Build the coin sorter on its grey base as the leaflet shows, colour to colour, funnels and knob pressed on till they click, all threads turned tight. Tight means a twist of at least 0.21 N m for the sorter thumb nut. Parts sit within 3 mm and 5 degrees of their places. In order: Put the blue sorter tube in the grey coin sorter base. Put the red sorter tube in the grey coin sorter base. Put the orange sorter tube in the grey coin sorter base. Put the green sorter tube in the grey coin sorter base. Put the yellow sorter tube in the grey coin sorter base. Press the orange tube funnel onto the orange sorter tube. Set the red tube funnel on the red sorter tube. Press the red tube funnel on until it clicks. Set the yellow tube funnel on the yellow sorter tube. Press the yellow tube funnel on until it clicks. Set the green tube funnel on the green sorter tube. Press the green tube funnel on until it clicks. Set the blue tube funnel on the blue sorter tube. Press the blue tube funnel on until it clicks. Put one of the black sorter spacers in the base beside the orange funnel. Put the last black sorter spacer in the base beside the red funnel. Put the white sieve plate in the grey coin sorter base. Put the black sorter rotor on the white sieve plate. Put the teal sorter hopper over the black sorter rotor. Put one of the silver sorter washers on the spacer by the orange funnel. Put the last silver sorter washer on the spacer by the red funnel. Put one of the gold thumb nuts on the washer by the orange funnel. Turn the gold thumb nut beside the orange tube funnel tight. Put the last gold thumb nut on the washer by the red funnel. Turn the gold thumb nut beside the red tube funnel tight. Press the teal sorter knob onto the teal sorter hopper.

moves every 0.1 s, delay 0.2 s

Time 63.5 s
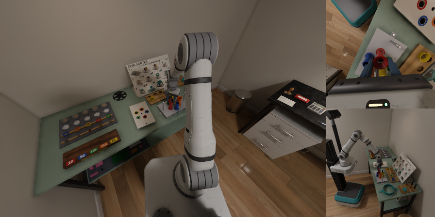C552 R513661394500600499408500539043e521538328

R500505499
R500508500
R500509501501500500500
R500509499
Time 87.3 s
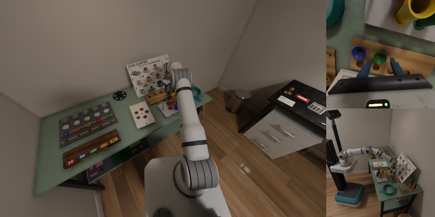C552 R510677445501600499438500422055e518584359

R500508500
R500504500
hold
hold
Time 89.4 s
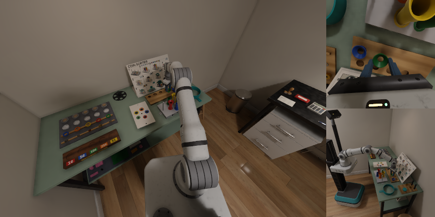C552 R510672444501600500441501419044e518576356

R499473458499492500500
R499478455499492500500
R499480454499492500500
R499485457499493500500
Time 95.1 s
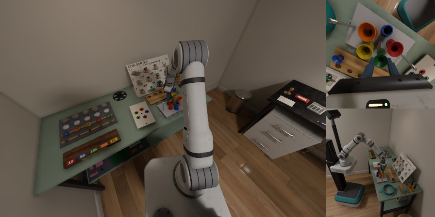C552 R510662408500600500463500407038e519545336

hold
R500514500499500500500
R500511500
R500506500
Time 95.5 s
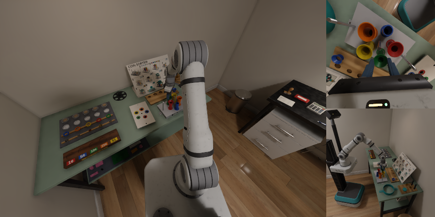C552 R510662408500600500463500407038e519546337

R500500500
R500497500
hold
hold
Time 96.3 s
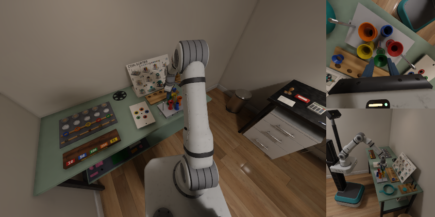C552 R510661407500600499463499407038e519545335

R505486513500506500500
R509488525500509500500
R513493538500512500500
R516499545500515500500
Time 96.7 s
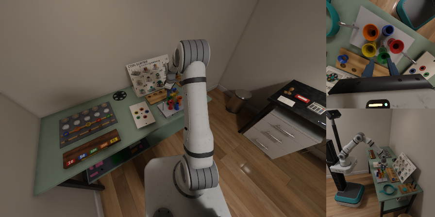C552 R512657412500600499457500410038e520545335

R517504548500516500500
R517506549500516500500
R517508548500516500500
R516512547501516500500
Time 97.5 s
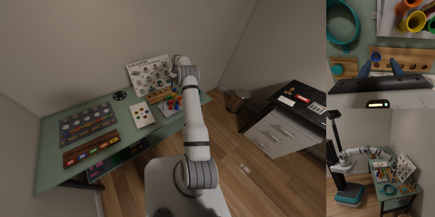C552 R526665450500600499420500439055e526584360

R501519502501506500500
R500512501
hold
R500502500500500500500
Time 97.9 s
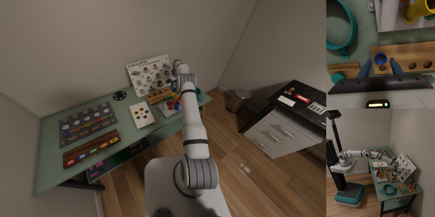C552 R526674453501600499415500447055e527592363

hold
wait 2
R500503500
R500508500
R500513500
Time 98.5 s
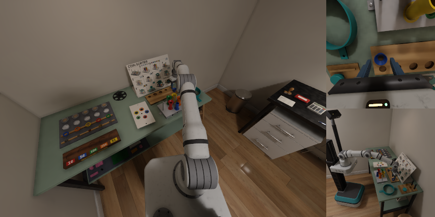C552 R526675453501600499415500447055e527593363

R500514500
R500512499
R500509499
hold
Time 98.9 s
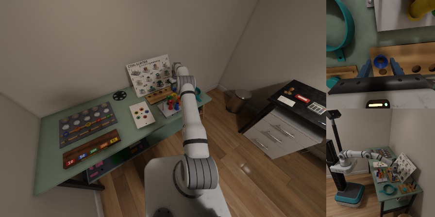C552 R526680453501600499415500447055e527596363

hold
hold
hold
R500500500500500500480
hold
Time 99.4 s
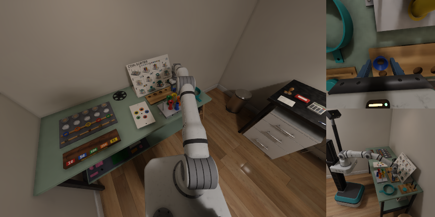C552 R526682453501600499415500447055e527597363

hold
hold
hold
hold
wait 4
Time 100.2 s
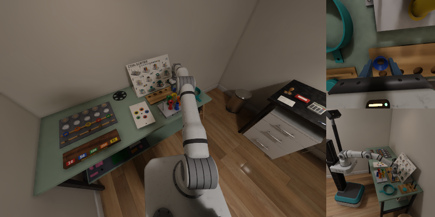C552 R526682453501600499415500447044e527597363

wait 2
R500494500
R500486500
R500474500
R500463500
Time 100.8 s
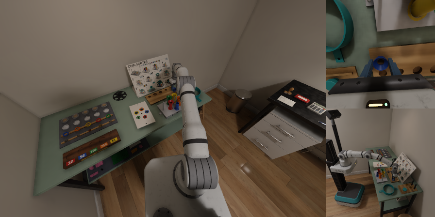C552 R526679453501600499415500447044e527595363

R500452500
R500447498
R501449494
R501455487
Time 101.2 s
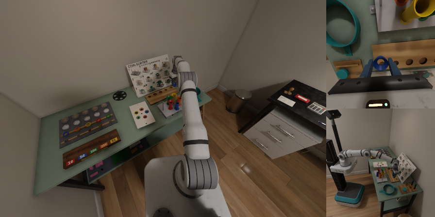C552 R526663453501600500415501447044e527589362

R501466474
R501477460
R501488449
R501495445
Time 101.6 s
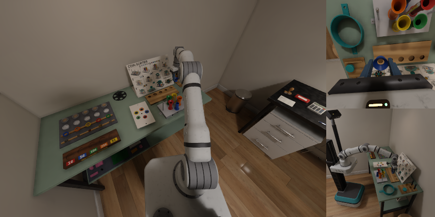C552 R527645442501600500415501447044e527565351

R501499444
R501500444
R502501443
R502502444
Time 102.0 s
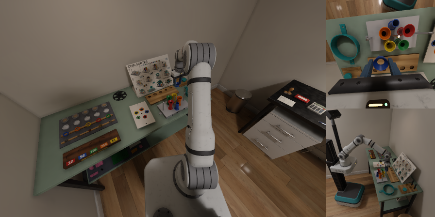C552 R527644422501600500415501447044e527548339

R501509448
R501518454
R501526469
R501528484
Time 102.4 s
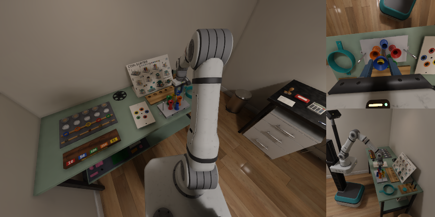C552 R527648397501600500415501447044e528533322

R500523494
R500514498
R500506500
R500503500
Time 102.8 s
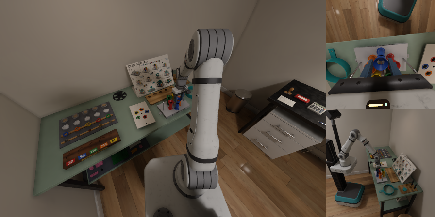C552 R528657392501600499415500447044e528535324

hold
hold
hold
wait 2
R500501500
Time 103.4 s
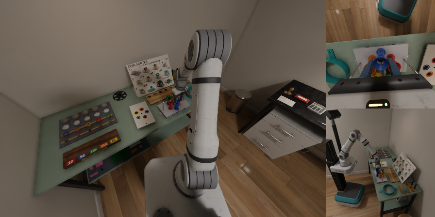C552 R528658392501600499415500447044e528536325

R500503500
R500505499
R500505499
R500505500
R500505500
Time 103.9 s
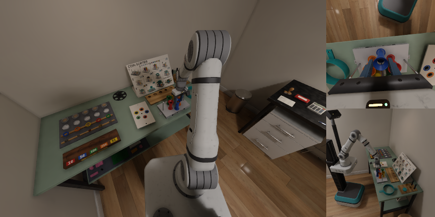C552 R527660392501600499415500447044e528536326

R500506500
R500505500
R500505500
R500504500
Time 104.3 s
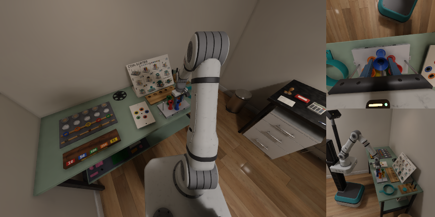C552 R527662392501600499415500447044e528537327

R500503500
hold
hold
R500501500500500500510
R500501500500500500507
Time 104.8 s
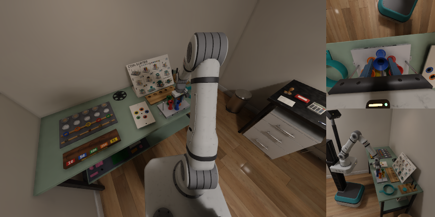C552 R527664392501600499415500447044e528538328

hold
hold
R500498499
R500495500
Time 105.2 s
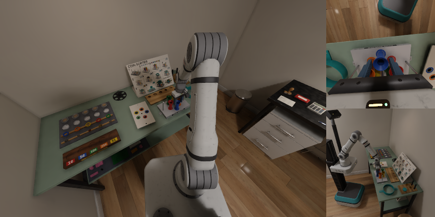C552 R527664392501600499415500447051e528538328

R499492500
R498492502
R498495503
hold
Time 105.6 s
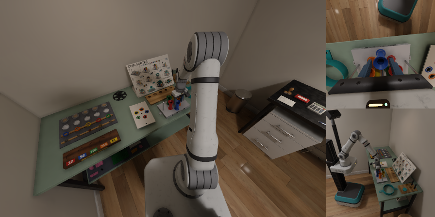C552 R527662392501600499415500447051e527537327

R500499501
hold
hold
R500500500500500500487
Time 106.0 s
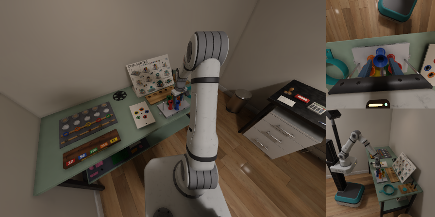C552 R527661393501600499415500447051e527537327

hold
hold
hold
R500500500
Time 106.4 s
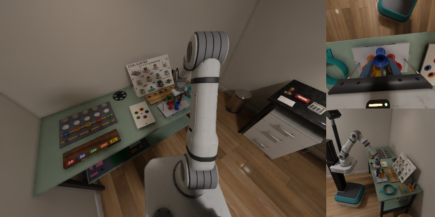C552 R527661393501600499415500447040e527537327

R500502500
R500505500
R500506500
R500507499
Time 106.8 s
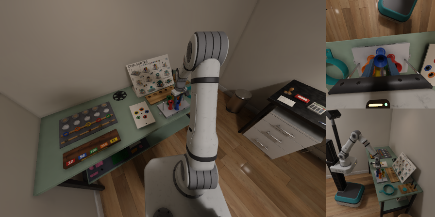C552 R527662393501600499415500447038e527537327

R500509500
R500512500
R500515499
R500516499
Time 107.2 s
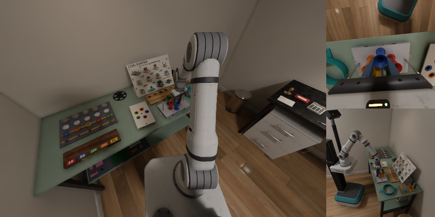C552 R527662394501600500415500447038e527538328

hold
R500515500
R500511500
R500507500
R500501500
R500497500
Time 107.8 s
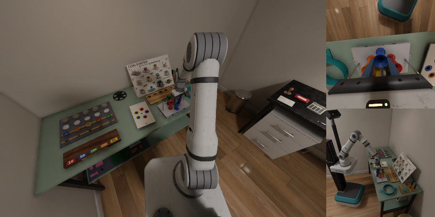C552 R527662394500600500415500447038e527538328

hold
R500497499
hold
hold
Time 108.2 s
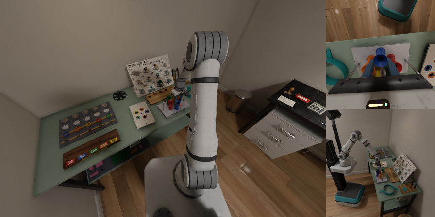C552 R527661393501600499415500447038e527537327

R500495500
R500490500
R500488500
R500489500
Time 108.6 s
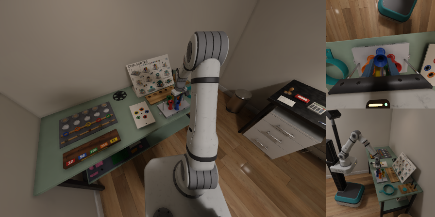C552 R527660393501600499415500447038e527537326

hold
R501498500
hold
hold
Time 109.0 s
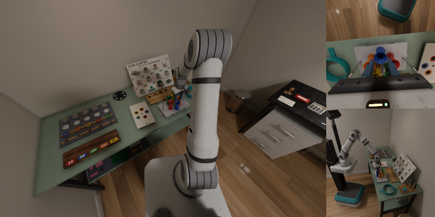C552 R527656393501600499415500447038e527535324

hold
B501500496
B502500490
B503500481
R500500500500501501500 B505500470
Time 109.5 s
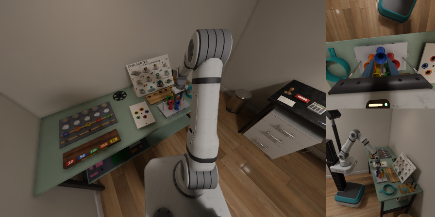C552 R527656393501600499415500447038e527535324

B507499460
R501500501500500500500 B508499451
R501500500 B508498443
B510497435
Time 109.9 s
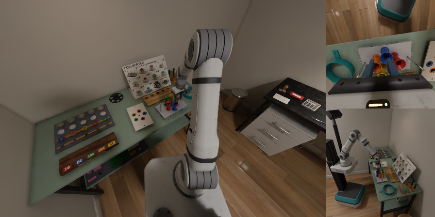C552 R527656393500600499415499448038e528535324

B512495428
R501501501 B513495421
R501500500 B515493415
B516491413
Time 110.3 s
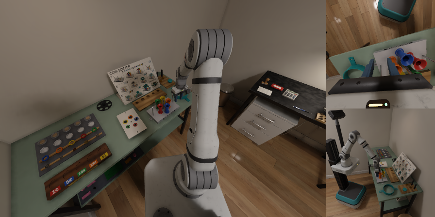C552 R527656393500600499415500448038e528535324

B516490412
B516488411
B519484416
B520482416
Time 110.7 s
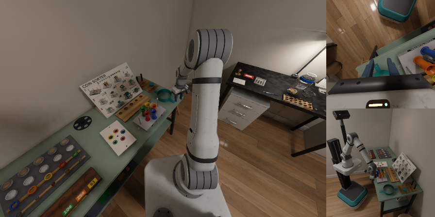C552 R528656393500600499415500448038e530535325

B518483410
B520478412
R502501502 B520474414
B516477410
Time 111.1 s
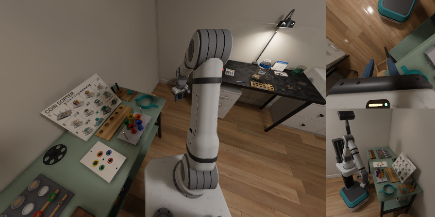C552 R528655394500600500415500448038e531535327

B516472415
B517466427
B514467420
B513465418
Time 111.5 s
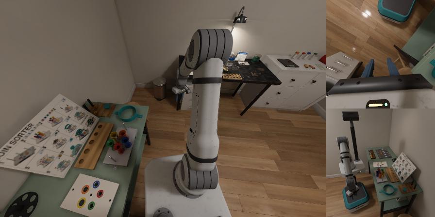C552 R528656393500600500415500448038e530535326

B514459429
B512459431
B509458432
B511453446
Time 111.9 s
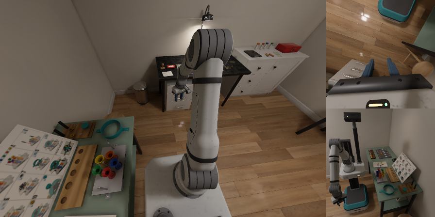C552 R527656393500600499415500448038e527535324

B510451452
B509450453
B510448460
R500500500 B512446469
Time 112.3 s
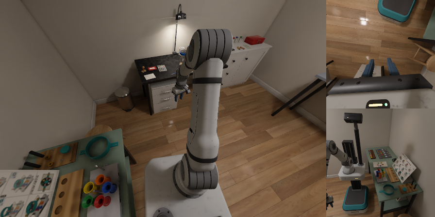C552 R528656393500600499415500448038e529535324

B512446474
B510445482
R499500500 B509444491
R499500500 B507444500
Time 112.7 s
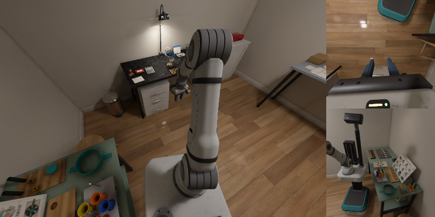C552 R528656393500600499415500448038e528535324

B506443508
B505443513
R500499499 B505443519
B506444525
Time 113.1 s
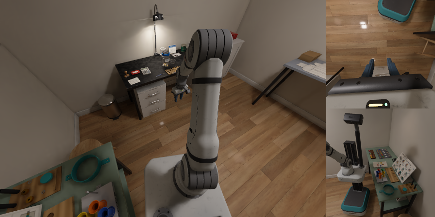C552 R527656393500600499415500448038e528535324

B508444533
R500500500 B509444547
R499500500 B509445563
R498500499 B510445573
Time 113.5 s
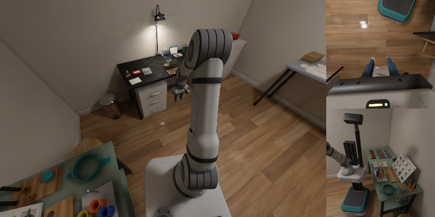C552 R527656393500600499415500448038e528535324

B510447578
R500500501 B511448586
B512449596
R499499499 B513451603
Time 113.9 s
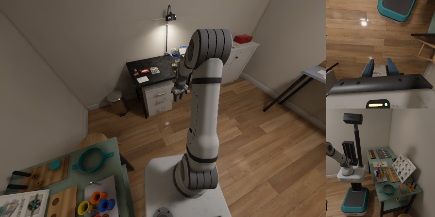C552 R527656393500600499415500448038e527535324

R499501500500499500500 B515452613
B516454621
R500500500 B517456627
R499500500 B517458631
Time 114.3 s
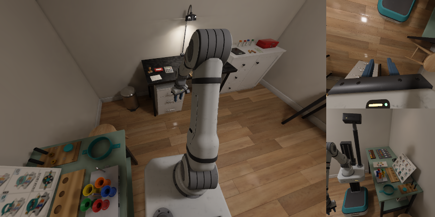C552 R526656393500600499415500447038e527535324

B517460637
B518463641
R498500501 B517465646
B515467648
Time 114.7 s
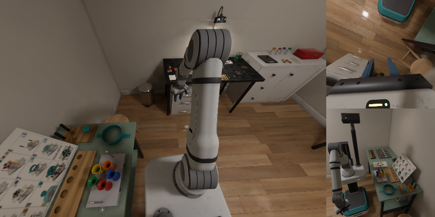C552 R526656393500600500415500447038e525535325

B514471647
B513476646
B512478650
R500500499 B511481652
